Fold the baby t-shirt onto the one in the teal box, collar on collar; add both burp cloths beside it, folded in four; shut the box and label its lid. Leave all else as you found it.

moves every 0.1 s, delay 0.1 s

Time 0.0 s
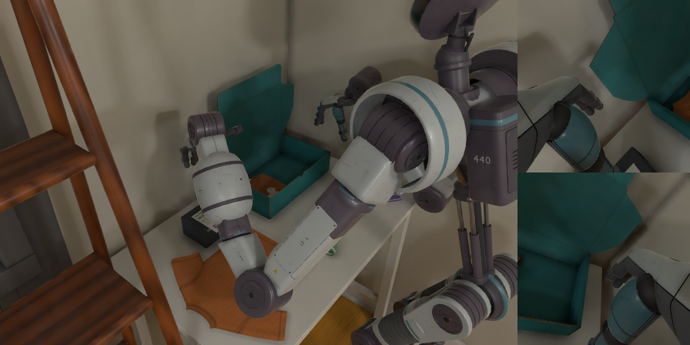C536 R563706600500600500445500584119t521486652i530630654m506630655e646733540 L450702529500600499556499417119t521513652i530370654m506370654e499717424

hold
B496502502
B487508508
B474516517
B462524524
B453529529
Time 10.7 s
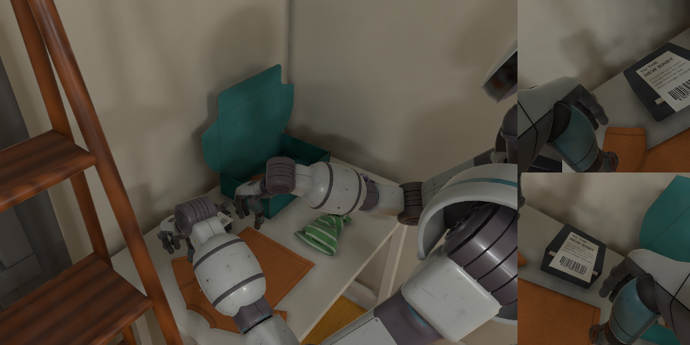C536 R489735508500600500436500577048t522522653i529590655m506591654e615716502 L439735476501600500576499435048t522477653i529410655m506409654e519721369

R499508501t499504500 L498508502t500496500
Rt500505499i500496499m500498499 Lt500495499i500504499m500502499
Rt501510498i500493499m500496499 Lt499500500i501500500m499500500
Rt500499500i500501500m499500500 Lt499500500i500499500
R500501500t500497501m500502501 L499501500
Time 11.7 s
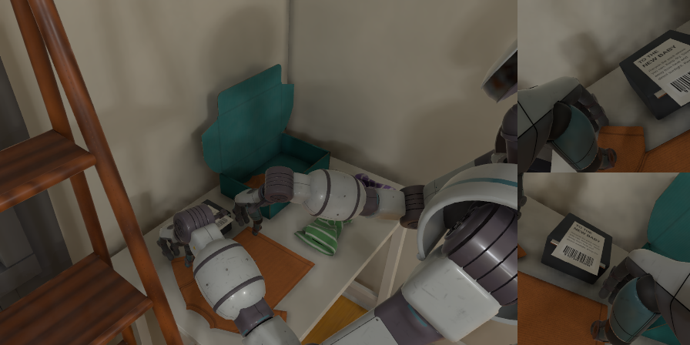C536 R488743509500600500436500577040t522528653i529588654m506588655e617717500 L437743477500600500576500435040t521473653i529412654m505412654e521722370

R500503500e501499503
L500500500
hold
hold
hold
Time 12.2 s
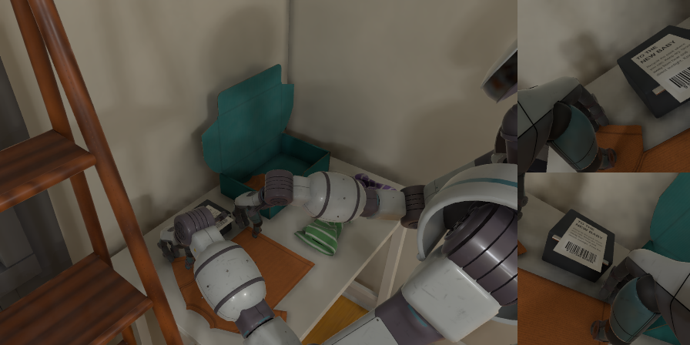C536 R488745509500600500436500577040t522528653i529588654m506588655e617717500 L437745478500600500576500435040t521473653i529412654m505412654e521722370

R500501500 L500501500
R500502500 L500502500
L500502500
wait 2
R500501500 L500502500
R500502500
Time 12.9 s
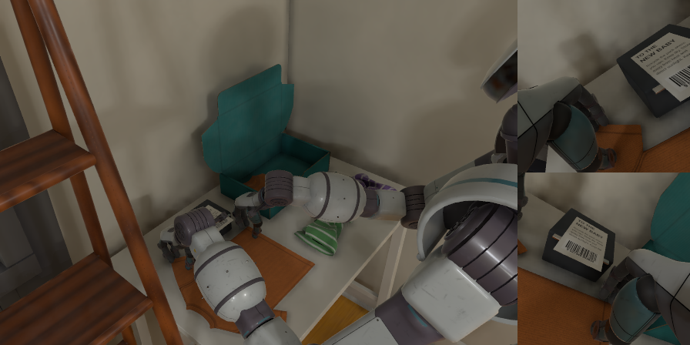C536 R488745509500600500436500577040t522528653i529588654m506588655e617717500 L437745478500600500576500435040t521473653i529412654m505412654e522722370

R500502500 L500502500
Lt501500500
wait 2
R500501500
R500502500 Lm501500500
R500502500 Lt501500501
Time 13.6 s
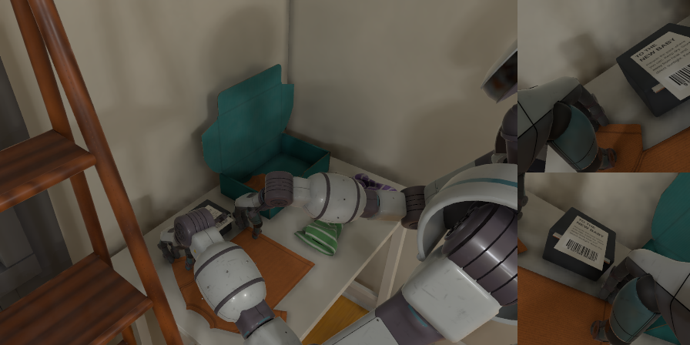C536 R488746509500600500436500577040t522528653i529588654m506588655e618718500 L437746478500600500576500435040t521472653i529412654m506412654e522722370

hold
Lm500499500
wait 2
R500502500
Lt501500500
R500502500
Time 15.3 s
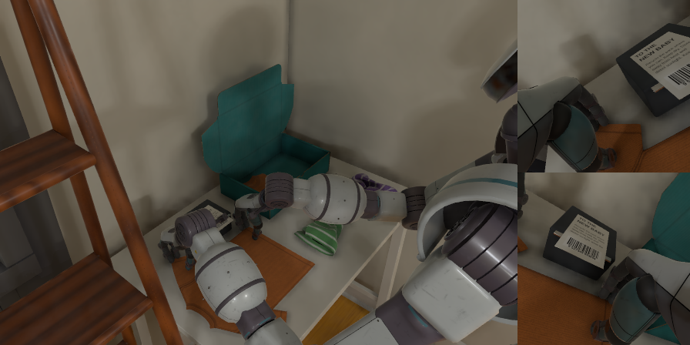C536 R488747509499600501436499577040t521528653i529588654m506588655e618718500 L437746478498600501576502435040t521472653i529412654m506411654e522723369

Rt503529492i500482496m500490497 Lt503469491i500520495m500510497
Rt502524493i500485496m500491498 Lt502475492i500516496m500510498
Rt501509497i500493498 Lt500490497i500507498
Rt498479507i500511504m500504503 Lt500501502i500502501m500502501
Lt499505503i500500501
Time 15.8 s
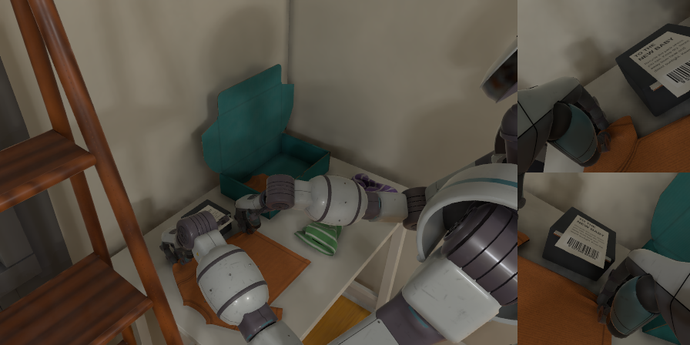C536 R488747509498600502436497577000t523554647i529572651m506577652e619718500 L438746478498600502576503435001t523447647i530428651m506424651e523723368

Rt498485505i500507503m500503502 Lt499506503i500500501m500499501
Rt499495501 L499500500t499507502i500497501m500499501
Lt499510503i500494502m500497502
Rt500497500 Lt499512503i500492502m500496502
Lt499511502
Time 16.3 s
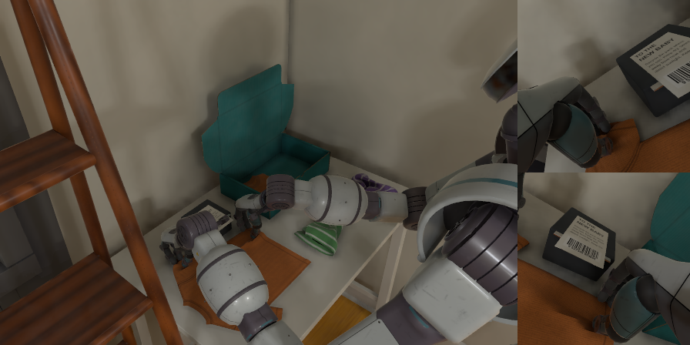C536 R488747509498600502436497577025t521536653i529581655m506581655e619718500 L437746478497600502576503435014t522457651i530424654m506421654e523723369

Lt500509502
Rt500500501i500498500m500498500 Li500501500m500501500
Rt500502500i500496499m500499500 Lt500502501i500501500m500501500
Rt501509498i500492498m500497499 Lt500496499i500503499m500502499
Rt501514496i500490497m500495498 Lt501491498i500505499m500503499
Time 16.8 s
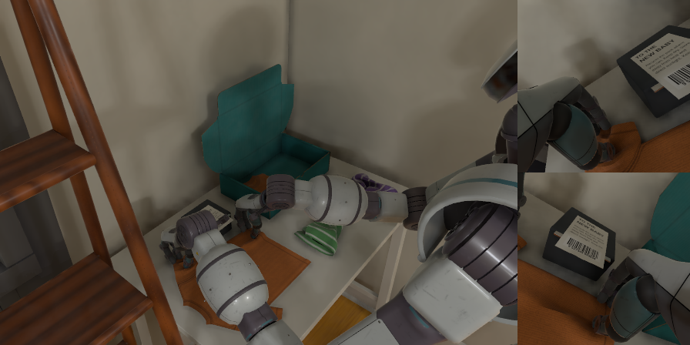C536 R488747509498600502436497577022t522536653i529578654m506580655e619718500 L437746478497600502576503435023t521463653i530421654m506420655e523723369

Rt501513497i500492498 Lt501488497i500506498m500503499
Rt501511497i500493498m500495499 Lt502484495i500509497m500505498
Rt501510497i500493498m500495499 Lt502480493i500513496m500507498
Rt501510497i500492498m500495499 Lt502481493i500512496m500507498
Rt501512496i500491497m500496499 Lt502483493i500512496m500506498
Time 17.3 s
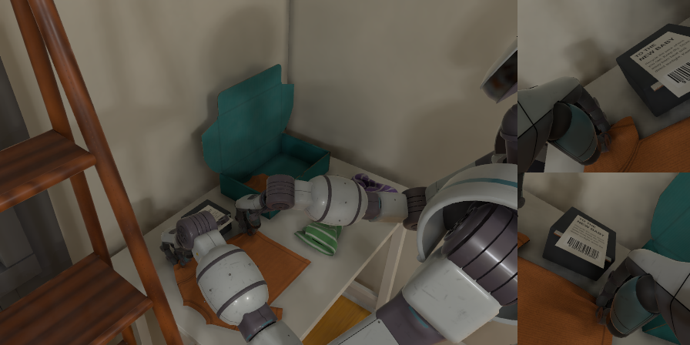C536 R488747509498600502436497577000t523552650i530569653m506571652e619718500 L437746478498600502576503435000t523447649i530429652m506429652e523723369

Ri500490496m500497499 Lt502483493i499514495m500504499
Rm500497500 Lt502483493i499515495m500504499
Ri499490497 Lt502482492i499516494
Rt502513495i499487496m500497500 Lt503481492i500517494m500504499
Rt503517493i499484494m500495498 Lt503480491
Rt503518493i499484494m500495498 Li499518493m500504499
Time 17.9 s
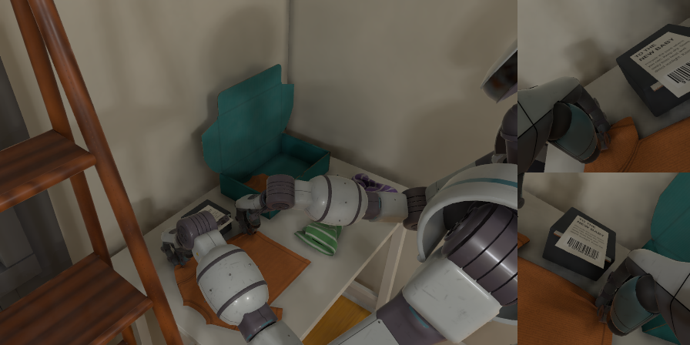C536 R488747509498600502436497577000t522555649i530566653m506567652e619718500 L437746478497600502576503435000t522446649i530429653m506433651e523723368

Rt504519492i499483493m500495498 Lt503479491
Ri500482492
Rt505520492i500481492m500496499 Li499519493m501504499
Lt503479491
Rt504520491 Li500520492m501505498
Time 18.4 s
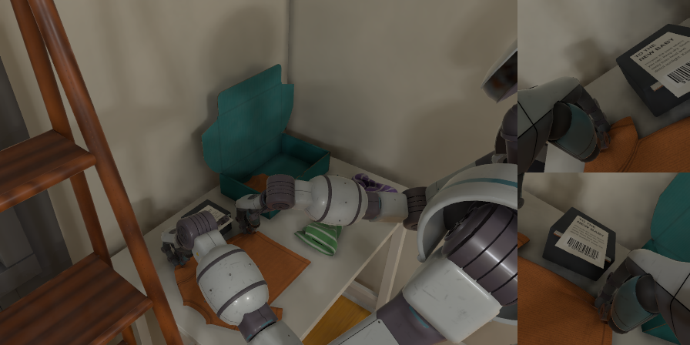C536 R488747509498600502436497577000t520557649i529567654m506564651e619718500 L437746478497600502576503435000t521445650i529429654m506434652e523723368

Ri500479491m501495498 Lt504478490
R500501500t505521490 Lm500506497
Lt503478490i499520492
hold
hold
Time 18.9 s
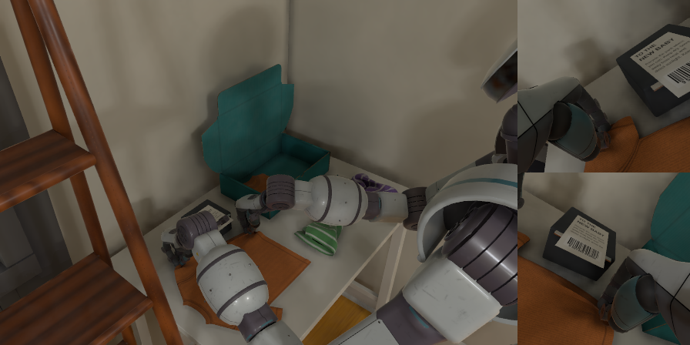C536 R488747509498600502436497577000t519557650i525568654m506564652e619718500 L437746478497600502576503435000t522445650i530429654m506436651e523723368

R500498500501500500500 L501497500t503477490i499521491
R500496500 L501493499501500501500
R501494499501499501500 L501488498
R501492499501498502500 L503486498501500501500
R501492499502498501500 L504484498501500502500
R502492499502498501500t506521490m500494497 L505485497501500502500m500503499
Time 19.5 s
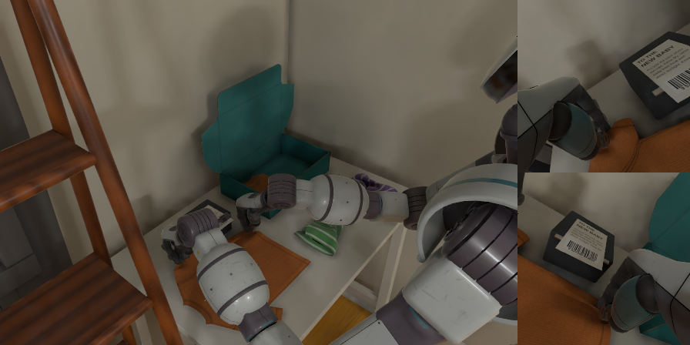C536 R488745509496600504435495576000t519557650i525568654m506564652e620718500 L438742477496600504576505435000t521445650i529429654m506438650e523723368

R502494499502498502500 L505486495502500502500
R503495498502498503500 L506487494502500502500t505477489
R503495497502498503500 L508488494502500503500i500522491
R503495497503498503500 L509488493502500503500
R504496497503498503500 L510489492502500503500
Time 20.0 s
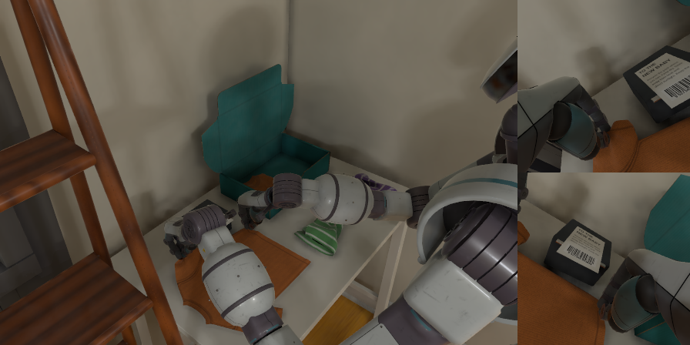C536 R489741508492599508432488573000t519557650i525568654m506564652e623719501 L441734475491599507576512436000t520445650i528429654m506439650e525725363

R505496496503498503500t505515493i504482493m501497498 L511490492503500503500
R504498497502498502500t504508497i504487496m500499500 L510492493
R503499498501499501500t502501499i502493498m500502501 L508495495501500501500
Rt500494501i500499500m499504502 L504498497
Rt500493501i500501500
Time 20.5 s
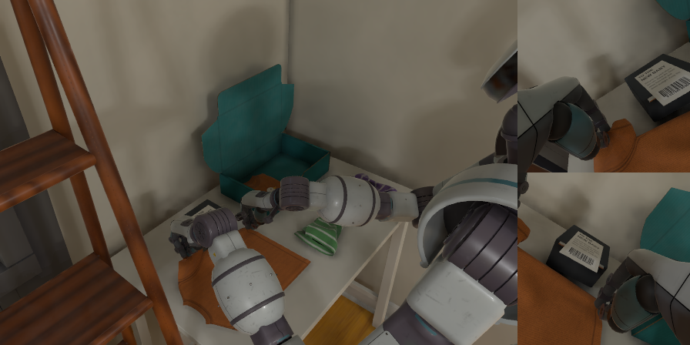C536 R491739507488599512431483570000t520555650i531566655m506565653e626720502 L446729471487599511575517436000t520445650i527429655m506438651e529727358

L499500500500500500500
Rt501502499i500497499m500499500
Rt500493502i500500501m500500501
Rt500496502i500499501m500497501
hold
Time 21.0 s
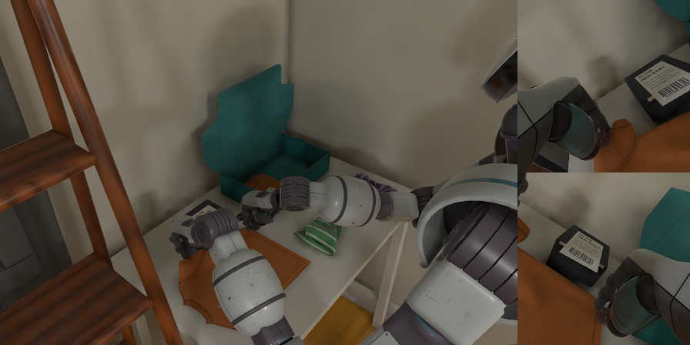C536 R491740507488599512431483570000t520549651i531566655m505567654e626720502 L446729471487599511575517436000t520445650i527429655m506438651e529727358

R501497500t501501501m501498500 L503498498501500501500
R503494500500499500500t501503500i499499499 L506496495502500502500
R505490501t501503500e502495508 L510495491503500503500
R506488501499498499500t501500500i500504500m500504500e501495509 L512494489503500504500
R505488501t500498501i500505500m500505500e501495507 L513495489503500505500
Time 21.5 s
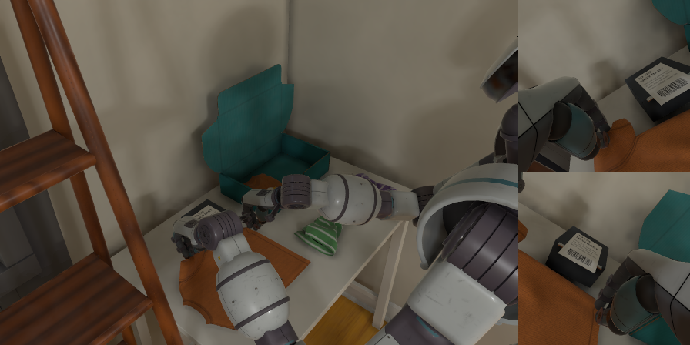C536 R492737507488599512430483570000t521548653i530565655m506565655e627719503 L448728469485598514575521437000t520445650i527429655m506438651e531728355

R505490502499499498500t500499501i500503500m500503500e501497505 L514497489503500505500
R505489502499499498500t500498500i500503500m500503500 L514498489504500505500
R505490501499498498500t500499500 L514500488504500504500
R505491501498498499500t500498500i500502500m500502500 L513501489504500504500
R505492501498498498500 L513502489504500505500
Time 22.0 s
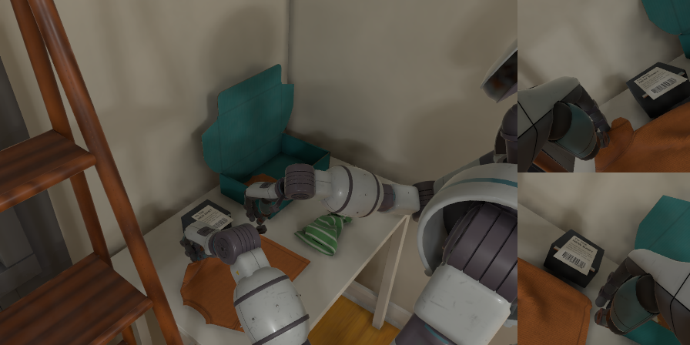C536 R495731507490599509427487567005t521545653i530570655m506571655e628717507 L455726462475595521572532439000t520445650i527429655m506438651e542731343

R505493501498498498500i500502500m500501500 L514505489503500505500
R504492501499498498500i500501500 L514506488503500504500
R504494501498498498500t500499500i500501500m500502500 L513507488504500504500
R504495501498498498500m500501500 L513507489504500504500
R504496501498499497500t500498500i500502500m500502500 L512508490503500504500
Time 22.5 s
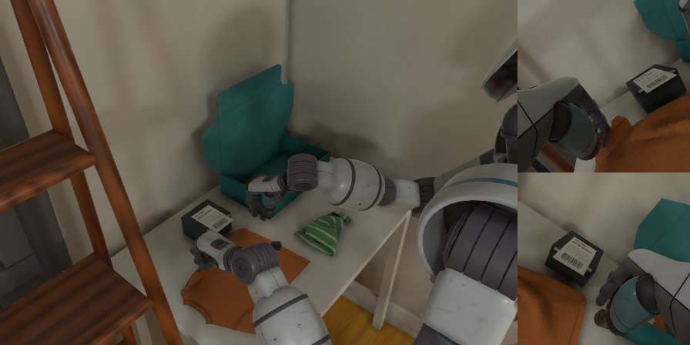C536 R497728508493600506425491565008t521544653i530572655m506572655e628715509 L461728457468591527570541441000t520445650i527429655m506438651e552733335

R503497501i500501500m500501500 L512508491503500504500
R502497501498499498500t500498500i500502500m500502500 L512509491503500503500e521500484
R502498501498500497500i500501500m500501500 L511511491502500503500
R502497501498500497500t501498500i500502500m500501500 L510512491502500503500
R501499500498500498500t501499500i500501500 L510513492502500503500
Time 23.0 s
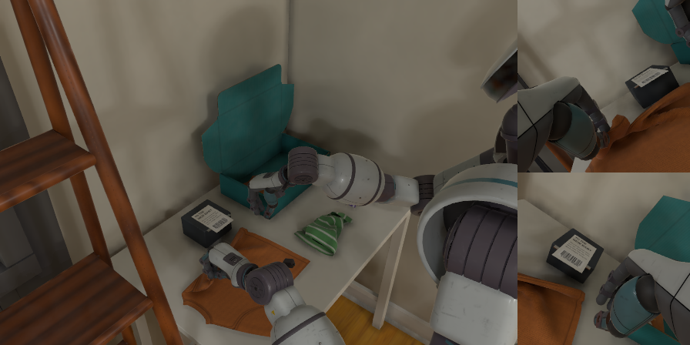C536 R499726508497600502424496565012t521542653i530574655m506575655e627714510 L467733452463587531567549444000t520445650i527429654m506438651e564734327

R502499501499500498500i500501500m500501500 L508510493502500502500
L505507495502500502500
R500500500499500499500 L502504497
hold
R500500500500500500500
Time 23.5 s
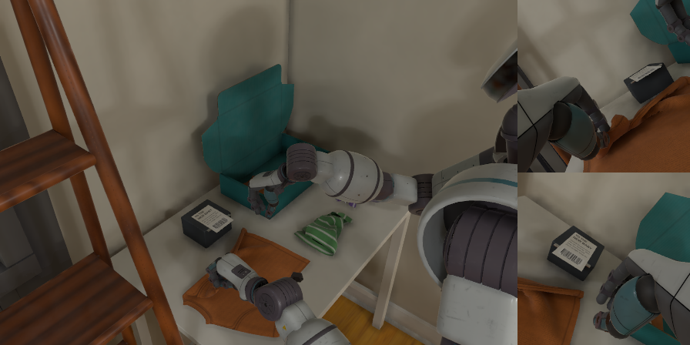C536 R500725508500600500424500564014t522541653i530576655m506576655e626714510 L470737448459585534565553445000t520445650i527429654m506438651e572734322

hold
R500500500
hold
L500501500
L502504499501500501500
L505508497502500502500
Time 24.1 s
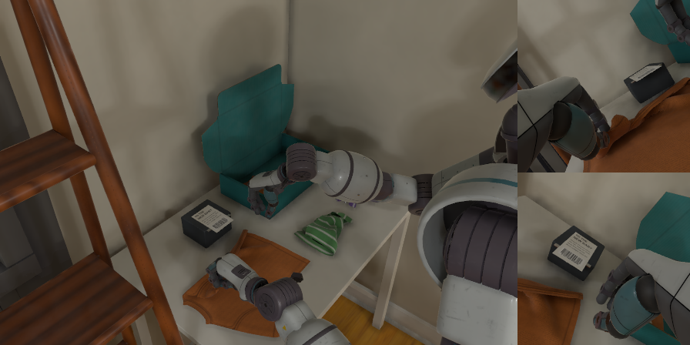C536 R500725508500600500424500564014t522541653i530576655m506576655e626714510 L470737449459585534565553445000t520445650i527429654m506438651e572734322

L506510496502500503500
L505509496502500503500
L503506498
hold
hold
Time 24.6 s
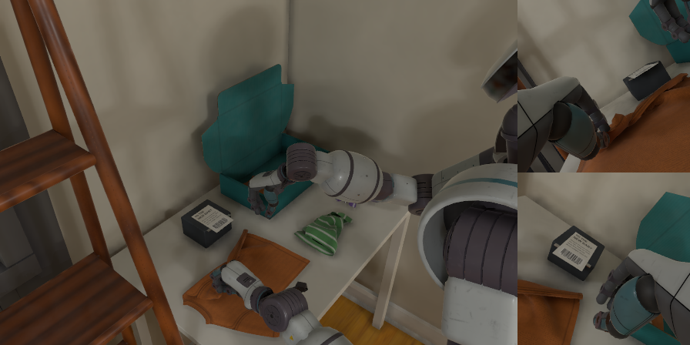C536 R500725508500600500424500564014t522541653i530576655m506576655e626714510 L472741447456582537563557447000t520445650i527429654m506438651e579734321

hold
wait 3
Lt504484493i502518493m501500500
Lt502499500i502508498m500495503
Lt501510503i502500500m500490504
Lt500512503i500498500m500491503
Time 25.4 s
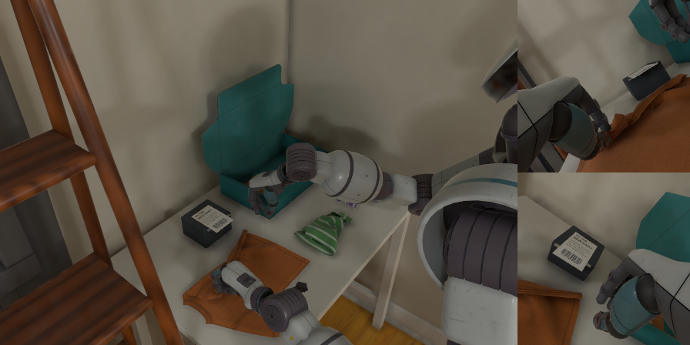C536 R500725508500600500424500564014t522541653i530576655m506576655e626714510 L472741447456582537563557447000t521445651i530429655m506437651e579734321

Lt501512502
Lt500505501m500498500
Lt500501500
Li500499500m500498500
Lt500502500i500497500m500497500
L501499499t500502500
hold
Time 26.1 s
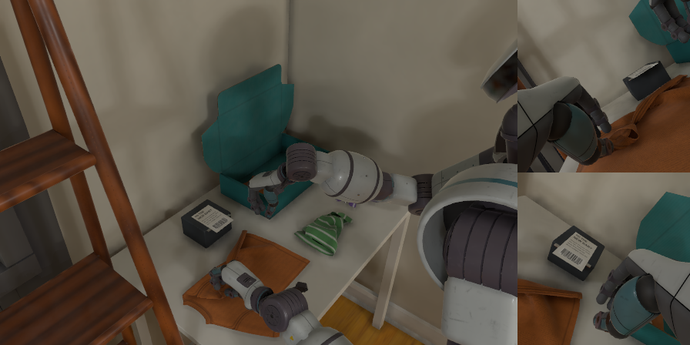C536 R500725508500600500424500564014t522541653i530576655m506576655e626714510 L472741447456582537563557447013t521459653i530425655m506426654e579734321

Lm500499500
Lt500503500i500497500m500497500
L500500500t500501500i500499500m500499500
L501499499t500504500i500496500m500496500
L502499498t500501500i500499500m500499500
L505499496499500498500t500504500i500496500m500496500
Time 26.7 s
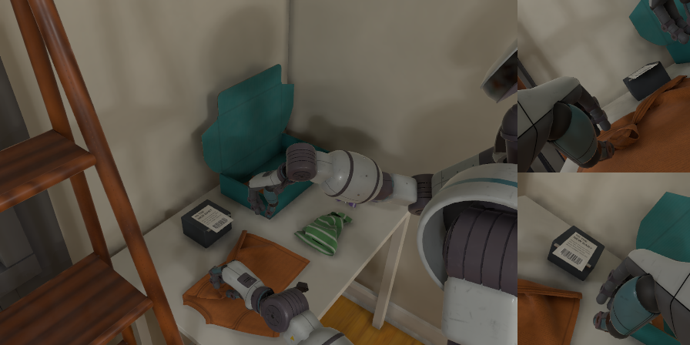C536 R500725508500600500424500564014t522541653i530576655m506576655e626714510 L473741447456582537563557447021t521462653i530421655m506422654e579733320

L508498494498500497500t500501500i500499500m500499500
L512497492498500497500t500503500i500497500m500497500
L514497490497500497500t501501500i500499500m500499500
L515497488t501503500i500498500m500497500
L515496488498500497500t500501500i500499500m500499500
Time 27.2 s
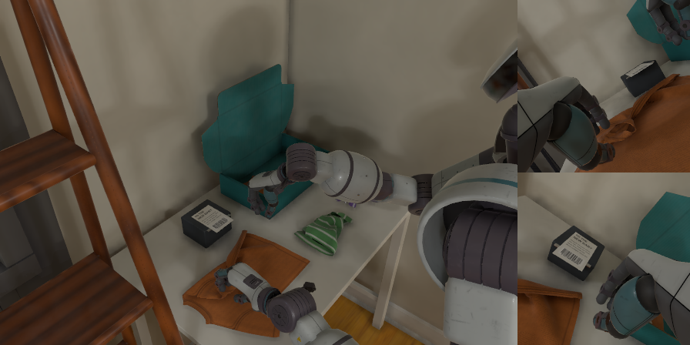C536 R500725508500600500424500564014t522541653i530576655m506576655e626714510 L478740442460585534565552445026t521465653i530418655m506419654e581732317

L515496488495500494500t500503500i500497500m500497500
L514492489493500492500t500501500i500499500m500499500
L514490489492500490500t500504500i500497500m500497500
L515489489492500489500t500501500i500499500m500499500
L516488488491501489500t500504500i500497500m500497500
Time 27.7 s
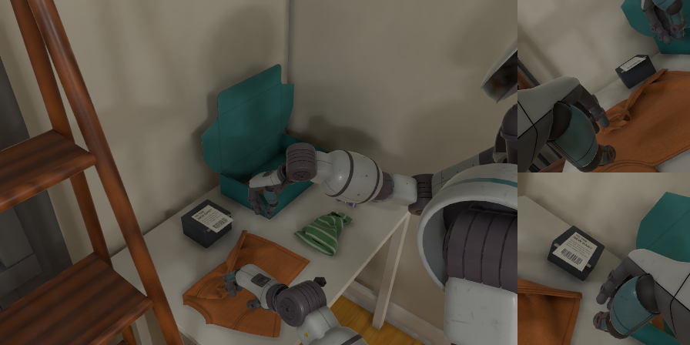C536 R500725508500600500424500564014t522541653i530576655m506576655e626714510 L486737435471593524571538441033t521469653i530415655m506415654e579730311

L516487488491501490500t500501500i500499500m500499500
L515487488491500490500t500504500i500496500m500496500
L515487488491500489500t500501500i500499500m500499500
L515486489491500489500t500504500i500496500m500496500
L515486490491500489500t500501500i500499500m500499500
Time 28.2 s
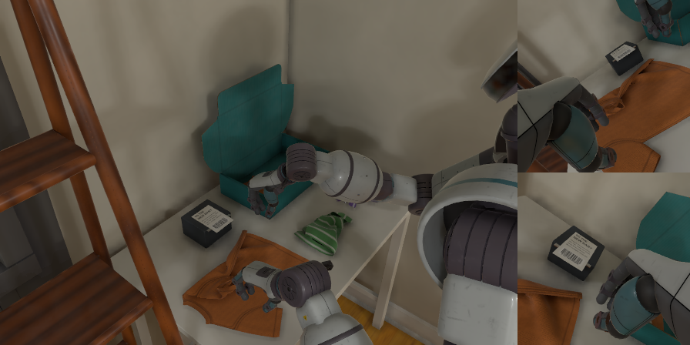C536 R500725508500600500424500565014t522541653i530576655m506576655e626714510 L496729427490599508576513436041t521472653i530411655m506411654e567729312

L512488491493500491500t500504500i500496500m500496500
L508492494495500494500t500504500
L504496497497500496500i500497500m500497500
L502498499
hold
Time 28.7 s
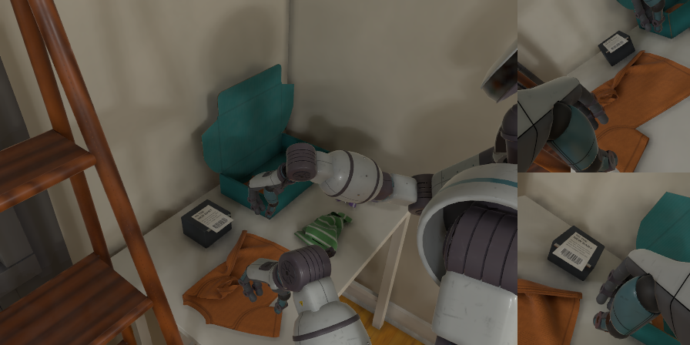C536 R500725508500600500424500564014t522541653i530576655m506576655e626714510 L501726424500600500576500435049t521477653i530407655m506407655e561729315

hold
R497500495500499501500t500499500i500501500m500501500
R492501488501498501500
R487502481502497502500t500496500i500503500m500504500
R484503477502496502500t500499500i500501500m500501500e489501493
R484504476502495503500t500496500i500504500m500503500e490501493
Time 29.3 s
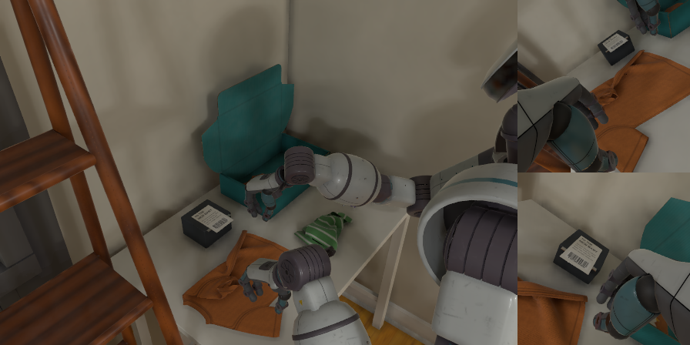C536 R496726502498600502421497562019t521538653i530578655m506578655e622714508 L501726424500600500576500436050t521477653i530407655m506407655e560729315

R484505477502495503500t500499500i500501500m500501500e491502492
R485506478501495503500t500496500i500504500m500504500e492503491
R485507481501496503500t500499500i500501500m500501500e493503492
R485509482501497502500t500496500i500504500m500504500
R485510483501497502500t500499500i500501500m500501500
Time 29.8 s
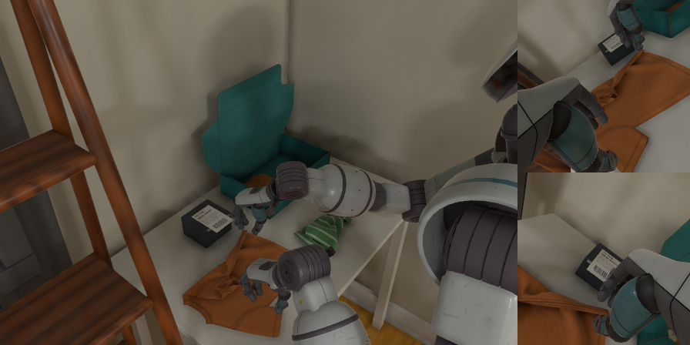C536 R487729491493600505417492555025t521535653i530581655m506581655e617716503 L501726424500600500576500436050t521477653i530407655m506407655e560729315

R485511484501497501500t500496500i500504500m500504500
R485514486500497501500t500499500i500501500m500501500
R487515489500498501500t500496500i500503500m500504500
R490516493500498501500
R494515496
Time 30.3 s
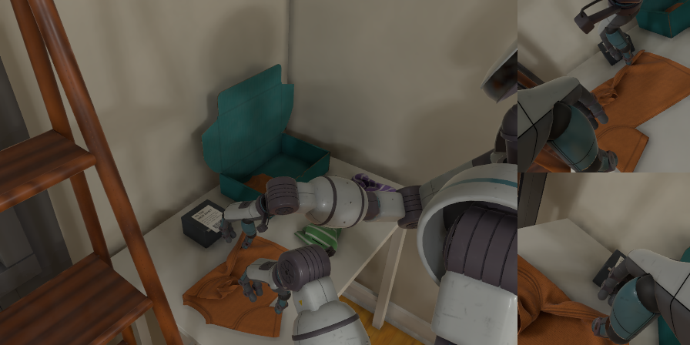C536 R479736484492600505415490551034t521531653i530585655m506586655e613717498 L501726424500600500576500436050t521477653i530407655m506407655e560729315

R497513497500499501500
R499513499
R500513500e504501500
R500512501
R499509501m500501500
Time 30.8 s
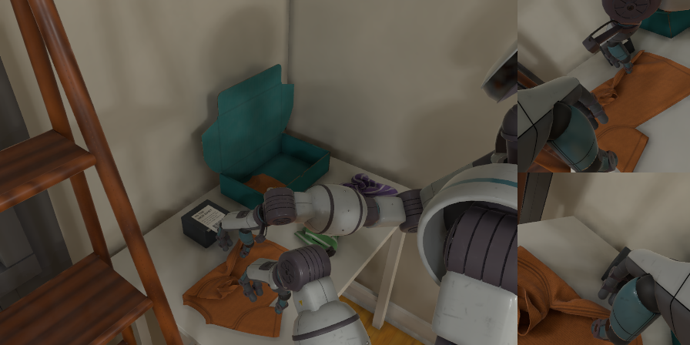C536 R478742483491599506414489550036t521530653i530586655m506586655e614718497 L501725424500600500576500436050t521477653i530407655m506407655e560729315

R499509501
hold
R498504503m500502500
Rm500503500
Rm500504500
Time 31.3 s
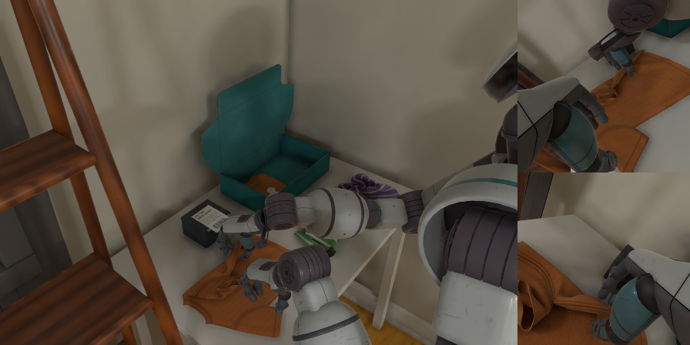C536 R478745483489599506414488550035t521529653i530586655m506584654e616719497 L501726424500600500576500436050t521477653i530407655m506407655e560729315

Rt500502500i500499500m500502500
R499501502
R500501501t500502500i500498500m500500501
Rt500502500m500501501
R501501500t501507499i499496499m500498500
Rt501513497i499492498m500496499
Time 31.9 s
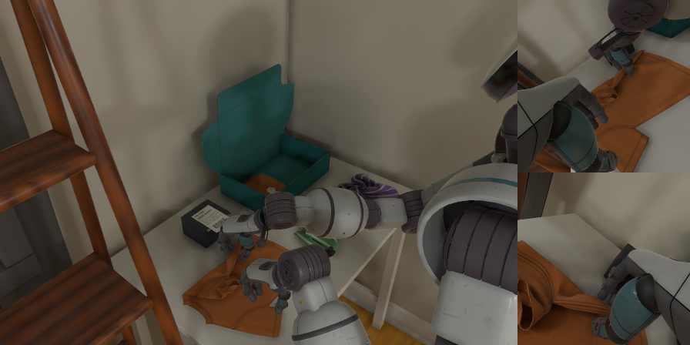C536 R478745483490599506414489550029t521534653i530583654m506583655e616719497 L501726424500600500576500436050t521477653i530407655m506407655e560729315

Rt500499500i500499500m500499500
Rt499495501
Rt499496501i500502501m500500501
Rt500501500m500499500
Rt501508498i500495499m500497499
Rt500502500i500498500m500497499
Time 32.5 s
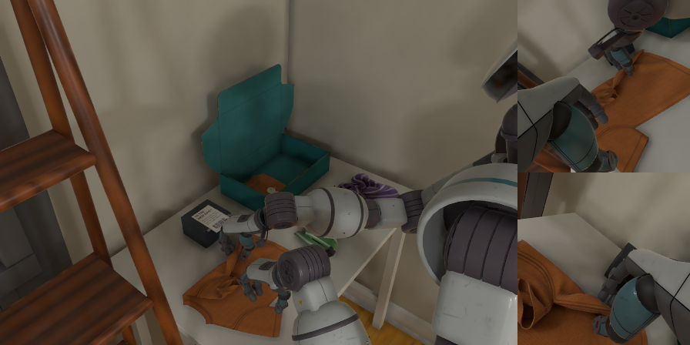C536 R478745483491599505414489550026t521535653i530581654m506581655e616719497 L501726424500600500576500436050t521477653i530407655m506407655e560729315

Rt500501500m500499500
Rt500505499i500497499m500498499
R500501500t501514496i500491497m500495498
Rt501514496i500491497
hold
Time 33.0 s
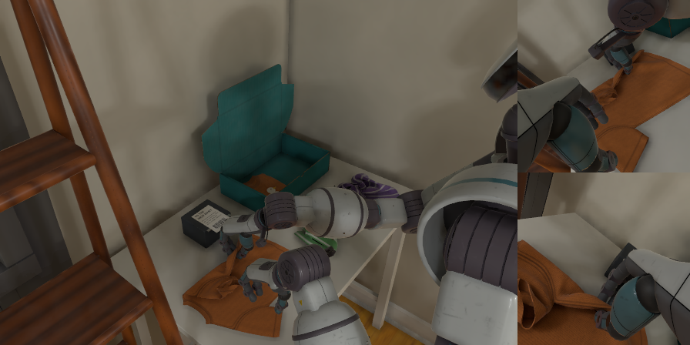C536 R478745483491599505414489550007t522547650i530573652m506576653e616719497 L501726424500600500576500436050t521477653i530407655m506407655e560729315

Rt501505499i500497500m500498500
Ri500496500m500498500
Rt501505499m500497500
Rt501507498i500495499m500497500
Ri500494499m500497500
Rt501508497i500494498m500497499
R500501500i500493498m500496499
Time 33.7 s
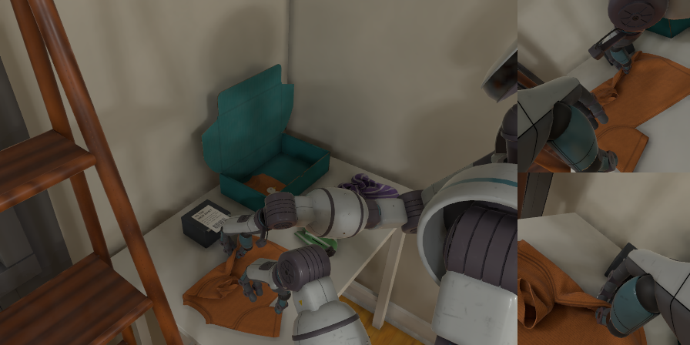C536 R478745483491599505414489550001t523550650i530571653m506572653e616719497 L501726424500600500576500436050t521477653i530407655m506407655e560729315

Rt501509497
hold
hold
Rt500510497m500497499
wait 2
Rt501510497i499492497
hold
Rm500496499
Rt501511496
R500499500500501501500
R501496500501503502500
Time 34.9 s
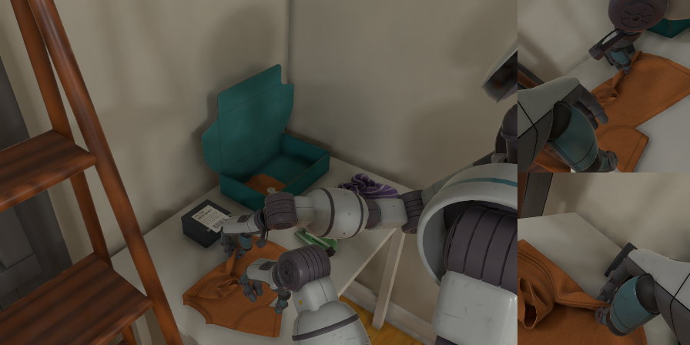C536 R478745483490599505414489550000t522550651i530571653m506570653e616719496 L501726424500600500576500436050t521477653i530407655m506407655e560729315

R502493500502505503500
R503489500503506504500
R504489500504508505500
R505490500504508505500
R505493499504508505500
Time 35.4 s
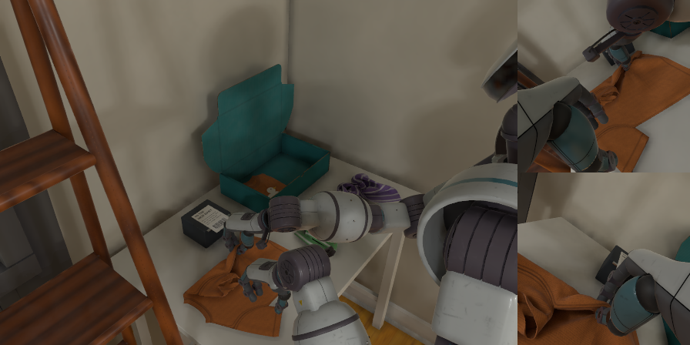C536 R480741483484598512422480559000t522550651i530571653m506570654e617721493 L501726424500600500576500436050t521477653i530407655m506407655e560729315

R505496500504508505500
R505499499505509505500e503505492
R505499499505509505500
R505499498505508504500
R506500497505508504500
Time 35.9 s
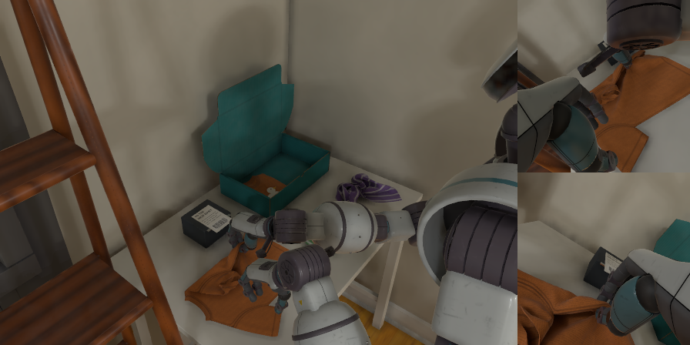C536 R482739483478595523434468568000t522550651i530571653m506570654e619724488 L501726424500600500576500436050t521477653i530407655m506407655e560729315

R506500497505508504500
R507500497505509504500
R508501495507509504500
R508502493509510504500
R507502493510509504500
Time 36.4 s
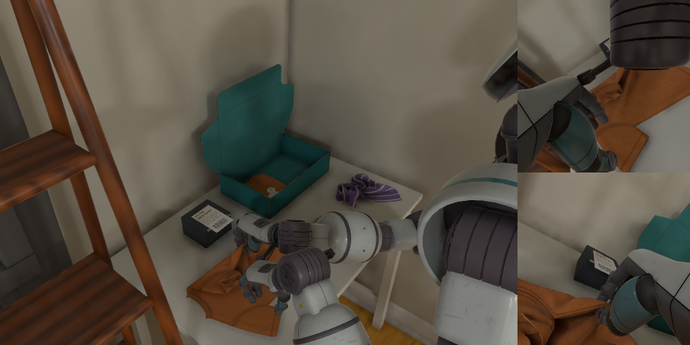C536 R486738483475593528446462576000t522550651i530571653m506570654e621727483 L500726423501600502577501436049t521477653i530408655m506407655e562728313

R505502492511508503500
R504503492512506502500
Li500498500
R500503494513504500500
hold
